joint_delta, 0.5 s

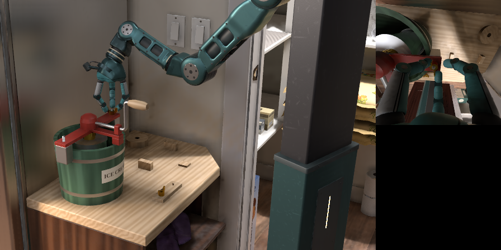R joints -15 33 79 37 -94 120, 544 194 246, 1 1 -100, -10 -99 -1, 26, tips 0 -25 154, 18 10 153, -16 9 152. Torso joints 820. Base. Camera -929 1229 941, 67 -63 -39, -67 -74 2

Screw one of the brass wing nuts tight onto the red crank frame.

R495499503492509515485t500513495i500500500m496502501 B500500500
